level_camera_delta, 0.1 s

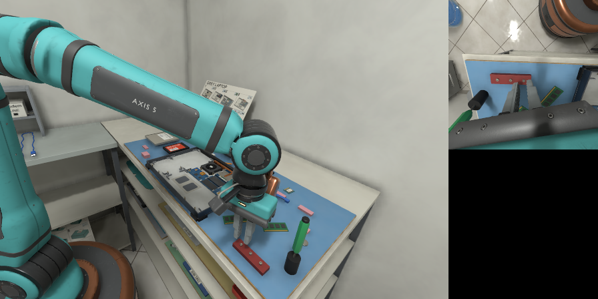R 62 375 334, 0 100 0, -83 0 56, 16. Camera 431, 2 43 90, 100 -5 0

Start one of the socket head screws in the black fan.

R499506501
